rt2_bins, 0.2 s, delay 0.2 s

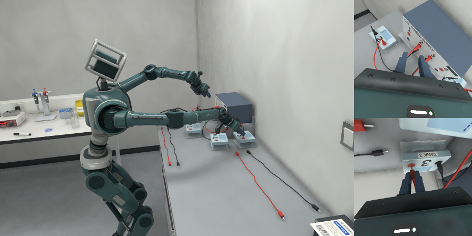R 754 -226 90, 69 10 -72, -14 99 1, 11. L 661 87 247, 60 36 -72, 51 -86 0, 30. Base. Camera 38 -1619 765, 22 91 -34, 96 -26 -6

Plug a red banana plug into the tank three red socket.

0 127 127 124 128 128 128 255 128 128 128 128 128 128 186 128 128 128
